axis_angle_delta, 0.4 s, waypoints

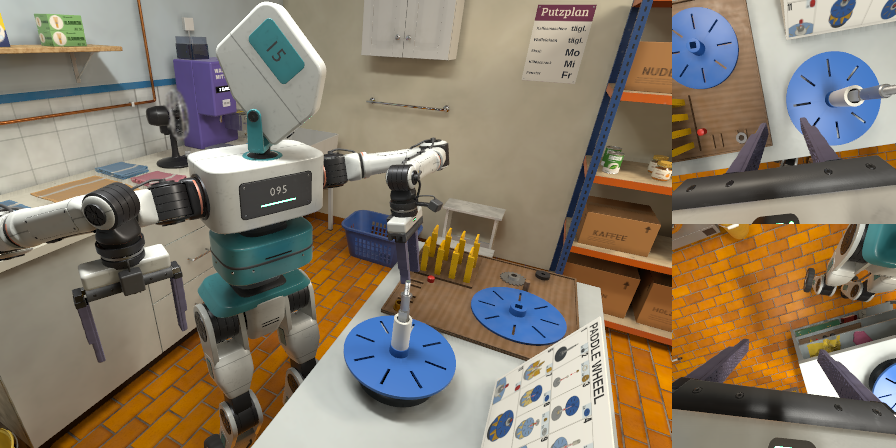R 328 -383 260, 0 0 -100, 0 100 0, 128. L 394 248 205, 19 7 -98, 41 -91 1, 60. Base. Camera 974 -443 768, -72 54 -44, 59 80 3

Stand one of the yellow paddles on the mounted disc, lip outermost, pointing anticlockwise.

right position: 0.0 0.0 0.0; rotation: -0.83 -0.55 -0.10 0.1
left position: -3.8 11.7 -0.1; rotation: -0.08 0.11 0.99 30.4; gripper: 2.6
base: 0.0 0.0 0.0
